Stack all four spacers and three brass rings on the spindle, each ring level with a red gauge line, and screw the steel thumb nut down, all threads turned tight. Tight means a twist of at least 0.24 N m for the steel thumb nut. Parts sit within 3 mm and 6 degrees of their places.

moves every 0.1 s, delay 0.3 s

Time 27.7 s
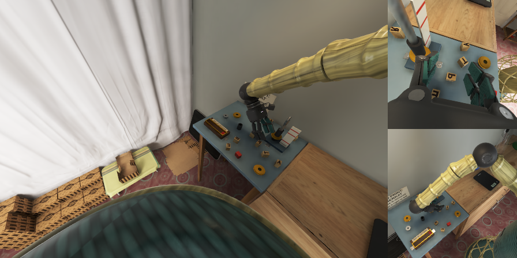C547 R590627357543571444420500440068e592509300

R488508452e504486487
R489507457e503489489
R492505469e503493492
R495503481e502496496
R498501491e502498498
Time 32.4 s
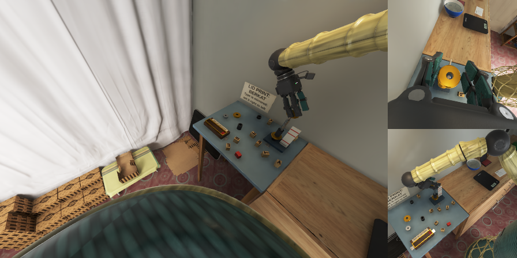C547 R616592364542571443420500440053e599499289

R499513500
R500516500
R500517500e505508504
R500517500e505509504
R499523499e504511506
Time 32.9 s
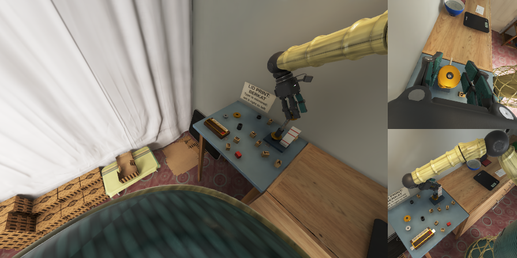C547 R615595364542571443420500440053e599500290

R499529499e503514508
R500530500e503515509
R500526500e503514508
R499518500
R499511500501500500515
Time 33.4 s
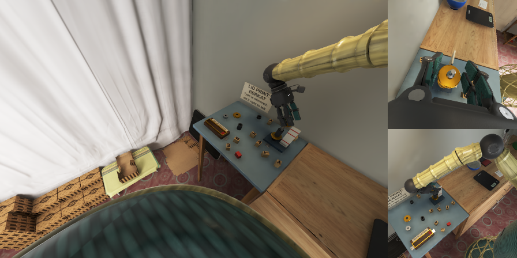C547 R615608364542571443420500440053e601506294

R499505500
hold
hold
hold
hold
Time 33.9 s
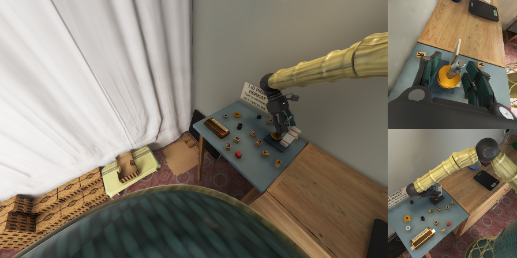C547 R615617364542571444420500440067e602511296

R494500508
R488500517
R481500526
R478501532500499500474e482520521
R484506531500497500500e485523520
R494512528500494500500e488522517
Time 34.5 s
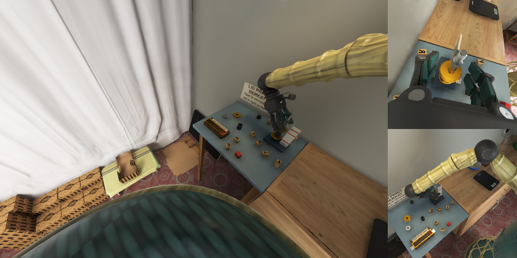C547 R613617368542571444420500440068e599512299

R504517532500489500500e489525518
R509521539500486500500e487531520
R510523546500484500500e483536521
R508521549501483499500e482538520
R507517546501483499500e483535517
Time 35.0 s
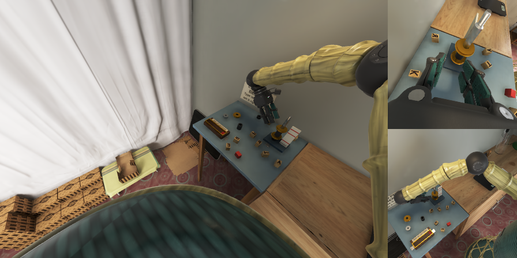C547 R607622385547571447426500433042e591525310

R506514540501485500500e491534513
R505510529501489500500e499528508
R505507518501493499500e500518504
R503503508
R500500502
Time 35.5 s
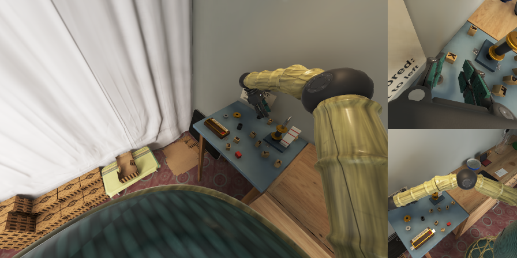C547 R611632409559571462447499415042e583546320

hold
hold
R500508499
R500516498
R500518498
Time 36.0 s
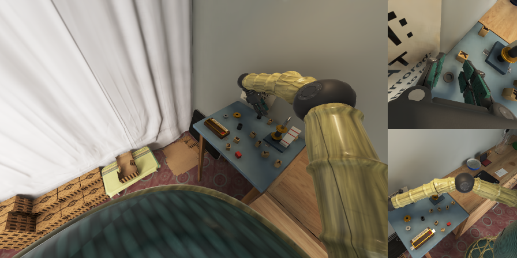C547 R612634414562571466452500412042e582551321

R500514499
R499507500
hold
hold
R500499499500500500475
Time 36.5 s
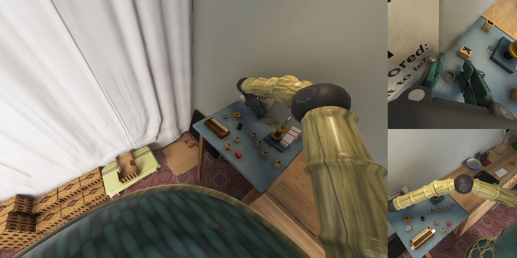C547 R612640413562571466452500412042e582554322

hold
R500500500
hold
hold
hold
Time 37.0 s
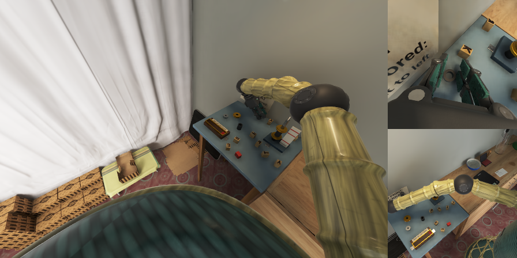C547 R612641413562571467453500412025e582554322

R500491500
R501480497
R501468488500503500500e509472491
R501461478500506500500e515464486
R503459471500508501500
R503459466499510501500
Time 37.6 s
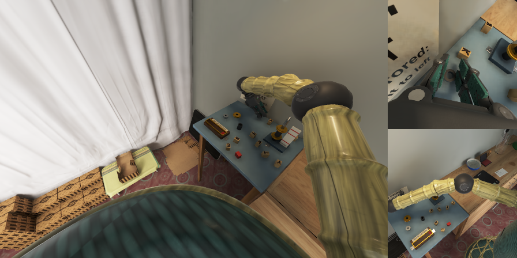C547 R612637413563571467453500412025e583551321

R502459464499511501500
R502458464499511500500e516461477
R503458464499511500500e516463475
R503460464500511500500e514465475
R502463462500511500500e514465473
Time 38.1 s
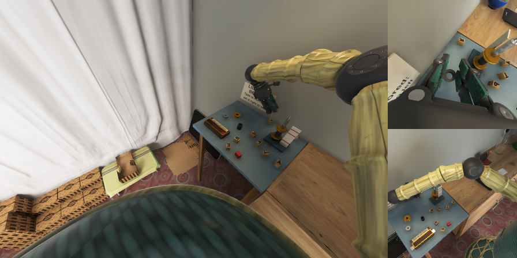C547 R613615397557571458441500420025e591528311

R502466459499511501500e514467471
R503475460499510501500e514472473
R503485463499509500500e506474477
R501496473499506500500e497480486
R500502483499504500500e495488493
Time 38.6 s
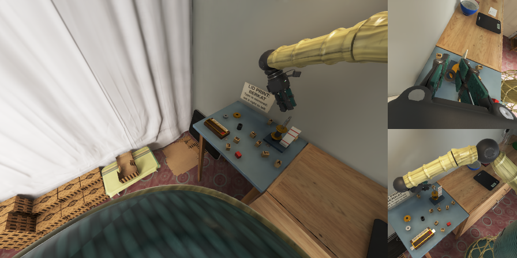C547 R615595377548571449426501432025e599508296

R500503493e496496498
Re499499500
hold
hold
R499504500
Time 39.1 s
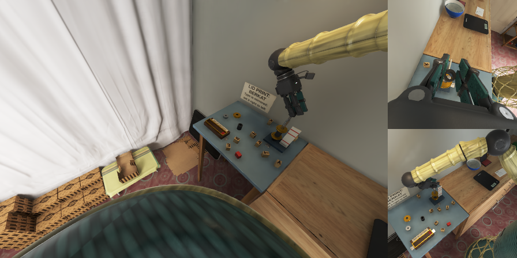C547 R616592364543571444420500440025e599499289

R499508500
R499513499
R500515499
R500515500
R500515500
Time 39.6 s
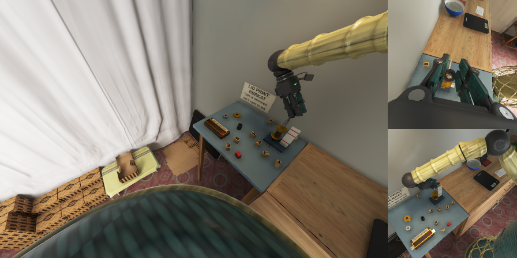C547 R615594364543571443420500440025e599500289

R500520500
R500526500e505514507
R500526500
R500522500
R499516500
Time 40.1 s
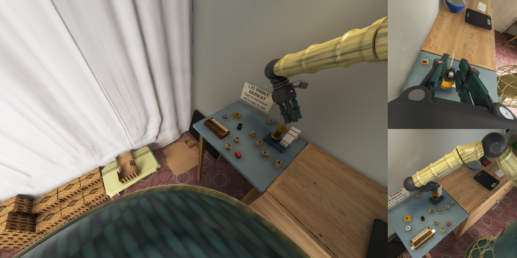C547 R615603364543571443420500440025e600503292

R499510500501500500517
hold
R500501500
hold
hold
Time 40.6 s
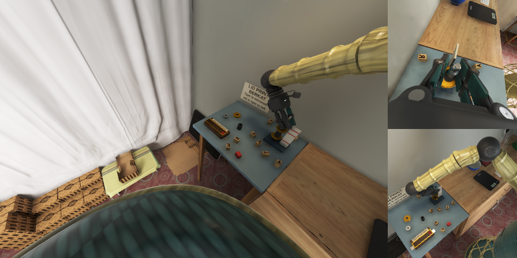C547 R615613364543571444420500440027e601509295

hold
R494496507
R488492516
R481492526499498500500e486510514
R477493530500496500500e484513517
R485496520500497500500e495512510
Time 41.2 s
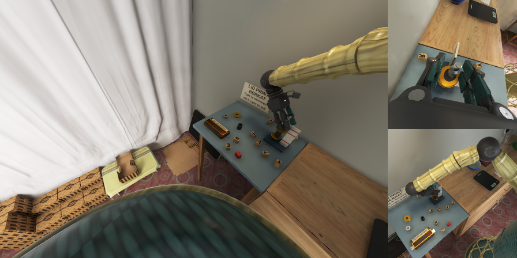C547 R614613365542571444420501440042e600509296

R495498506e511511501
Re519512497
R495504507500496500526e510513502
R483511524500489500500e491517514
R474517536500483500500e475519523
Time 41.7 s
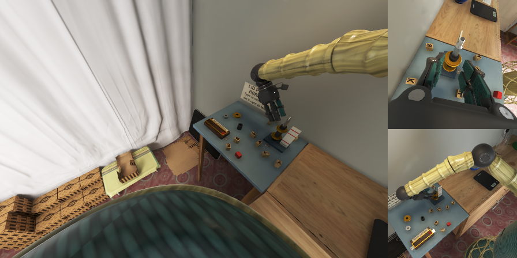C547 R607610376545571445422500437042e597515302

R472520539500481500500e471519523
R474520538500481500500e471519521
R474521538501480500500e472519519
R473521539501480500500e472519517
R472521539501480500500e479525516
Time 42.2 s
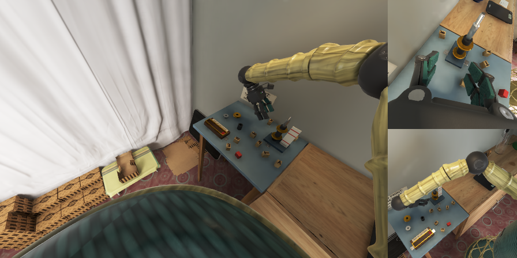C547 R597617389555571456438499422068e591524309

R473520537501481500500e490533515
R476519534501482500500e497536513
R481515529501485500500e500532509
R486510520501489499500e502526506
R493506510501494499500e504517503
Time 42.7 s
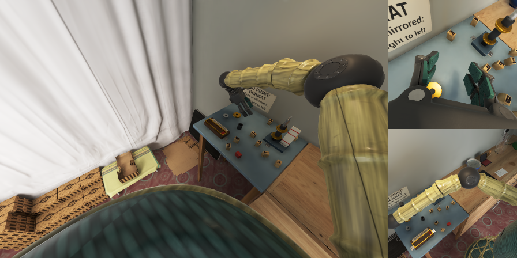C547 R583628410567571478469499405068e579539319

R498503504
hold
R499500500500499500500
hold
hold
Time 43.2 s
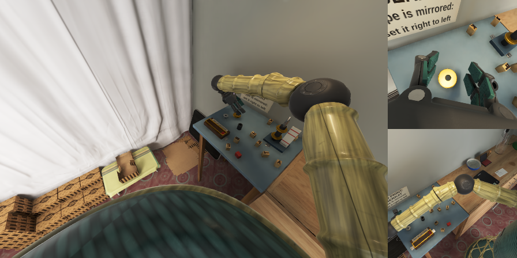C547 R576633420570571489485500401068e580551322

R501505499
R500511498
R500515499
R500516499
R500513499
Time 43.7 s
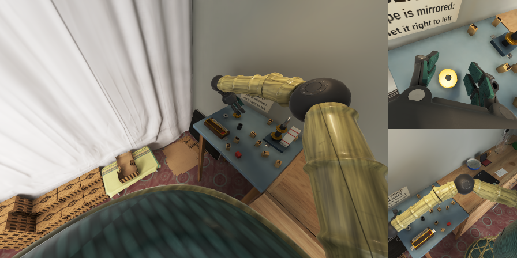C547 R576633420570571490486500401068e580551322

R500508500
R500504500
hold
hold
R500500500500500500475
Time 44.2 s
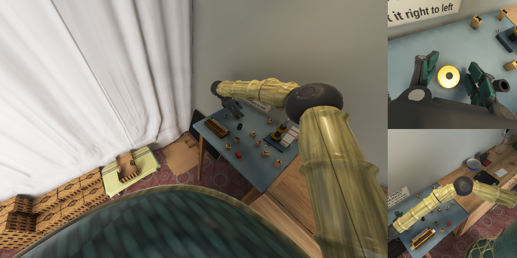C547 R576641419570571490486500401068e579554323

hold
hold
hold
hold
hold
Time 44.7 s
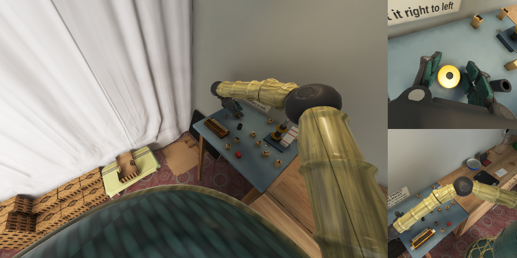C547 R576642419570571490486500401053e579555323

R500489499e504495498
R502479497500501500500e507489496
R508469489500505500500e511481493
R514463481500509500500e516474489
R520460474500513500500e522473486
R523460468500515500500
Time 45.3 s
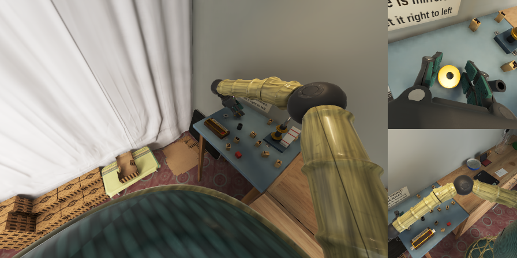C547 R577637419570571490485500401053e581553322

R524462466499516500500
R525462465499516500500
R525463464499516500500e518466479
R526465463499516500500e511459477
R526467463500516500500e501452476
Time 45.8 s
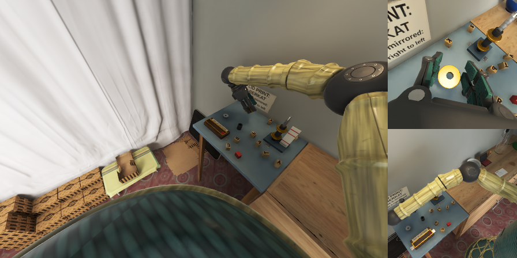C547 R587617404566571475464501407053e592537314

R527469462500517500500e499454475
R528471460499517500500e500457473
R529476460499516500500e506465474
R527483462500514500500e505470476
R524490467500512500500e504477479
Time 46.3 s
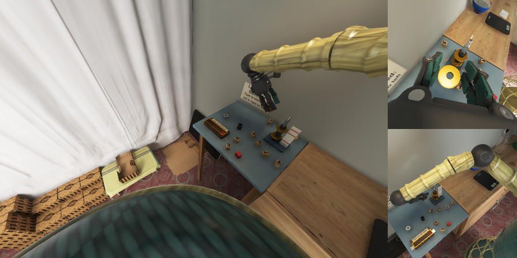C547 R601599384556571457438501422053e598514301

R517497476499509500500
R510502486499506500500
R504503494500503500500
R500500498
hold
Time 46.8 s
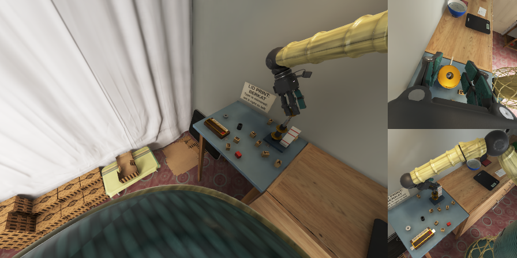C547 R614591366544571445422500437053e601500289

hold
R501504500
R500509500
R500513500
R500516501
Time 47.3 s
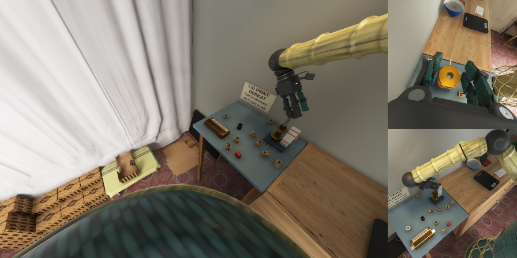C547 R615592364542571444420500440053e602500288

R500518500
R499518500e504510506
R499521500e505512506
R500524500
R500519500
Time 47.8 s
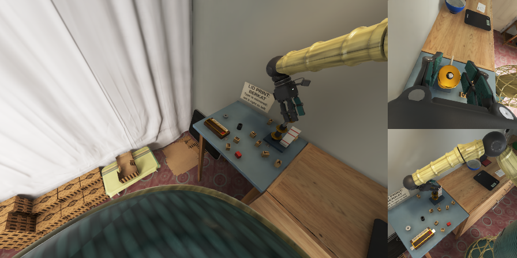C547 R616600364542571443420500440053e602503291

R500511500500500500515
hold
R499501500
R499500500
hold
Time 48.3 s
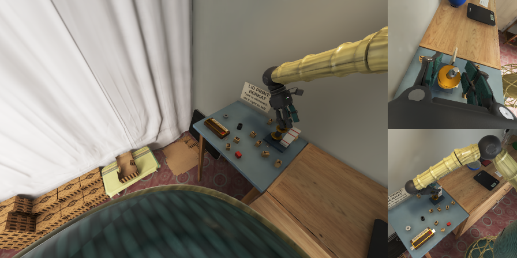C547 R616610364542571443420500440053e604508293

hold
R495500507
R488500516
R480501525e485514518
R476501530500500500474e482518521
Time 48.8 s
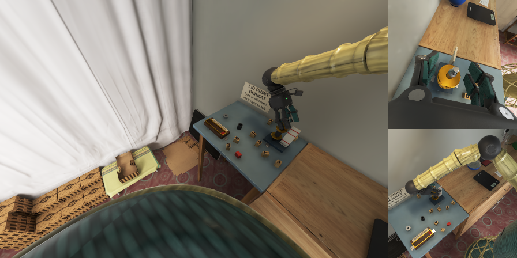C547 R615610364542571443420500440068e604509294

R476506525e482517520
R477513517e485516517
R472519513e484516516
R465523512e481518517
R458522513e477518518
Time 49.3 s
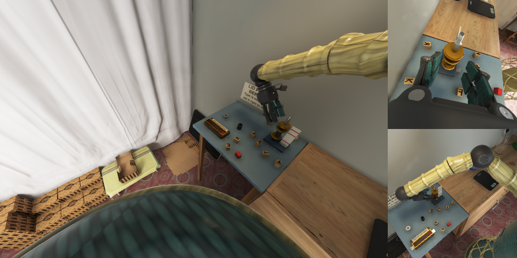C547 R604613377542571443420500440045e595516303

R455519515e474519518
R458515515e474518517
R463513513e484521514
R473508510e497521509
R484506506e499515506
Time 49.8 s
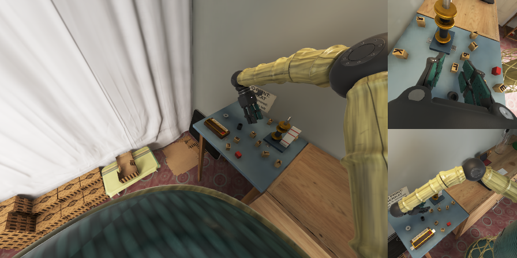C547 R585623384542571443420500440042e584526313

R494502502e499506503
R497500500
hold
hold
R501508499
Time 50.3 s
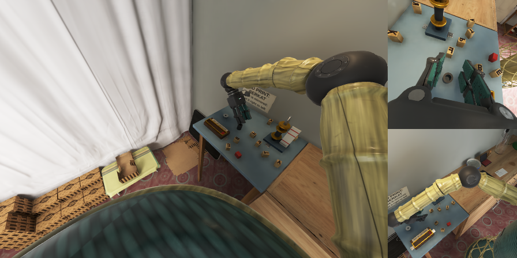C547 R573627389542571443420500440042e579535318

R501516499
R500522499
R500524500
R499520500e501514504
R499513500e502510502
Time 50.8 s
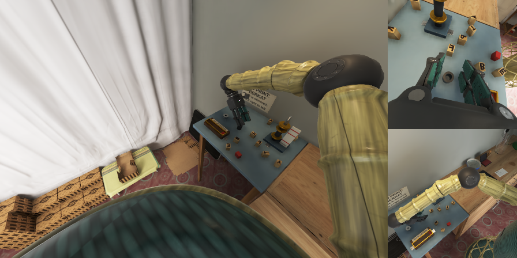C547 R573632389542571443420500440042e579537318

R500506499
hold
R500499500
R500500500500500500475
R500500500
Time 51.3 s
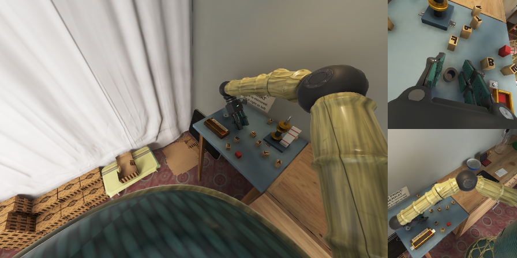C547 R572639388542571443420500440042e579542320

hold
hold
hold
hold
R500490500
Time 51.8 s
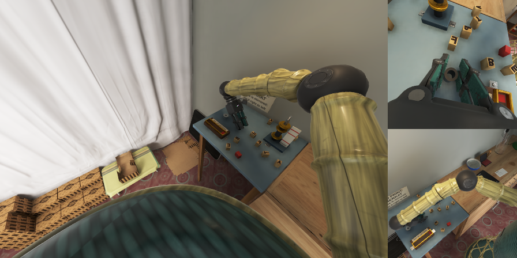C547 R573639388542571443420500440027e579542320

R502480498
R511471493
R521466487e518471485
R530465482e525468480
R534466479e526468477
R534465479e524468476
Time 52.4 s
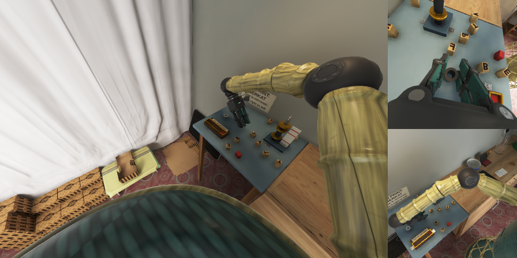C547 R575632387542571444420500440027e581536317

R532463480e521470476
R532460482e519471475
R530458484e516472475
R528457486
R527459486e498467478
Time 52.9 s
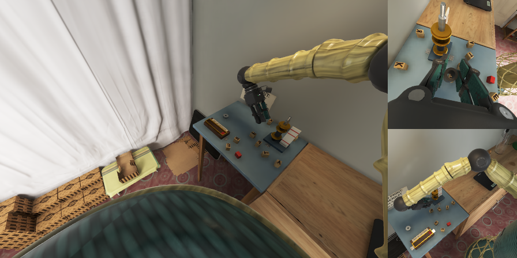C547 R592613376542571444420500440027e594518305

R530470485e498472480
R530481484e508482481
R524495487e512493487
R515502492e508498493
R505502497e503500498
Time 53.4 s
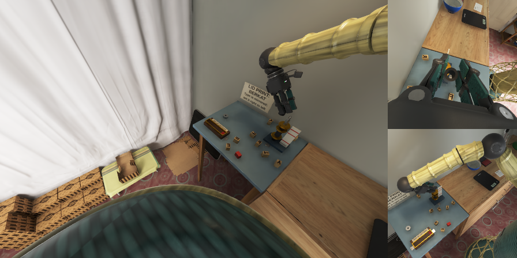C547 R609591368542571443420500440027e599502292

R501500500e501500500
R500500500
hold
hold
R499503500
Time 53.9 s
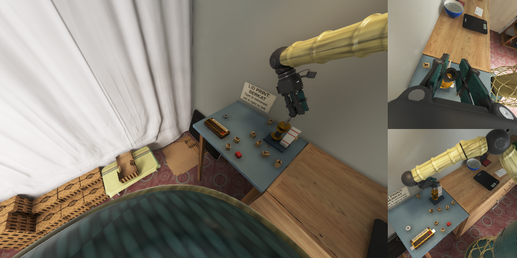C547 R616590364542571443420500440027e602500288

R499508500
R500512500
R500515500
R499516500
R499515500e503508504
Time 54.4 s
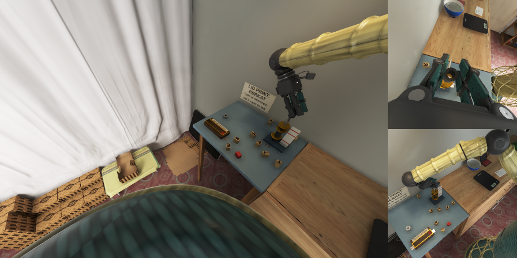C547 R616592364542571443420500440027e602501288

R500516500e504509504
R500518500e503509505
R500515500e502507504
R500510500500500500515e501505503
R500504500e501502501
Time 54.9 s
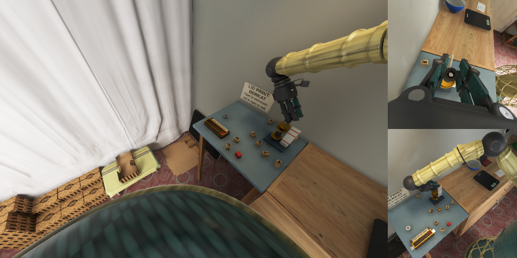C547 R616600364542571443420500440027e603504291

R500501500e501501500
hold
hold
hold
R494500507
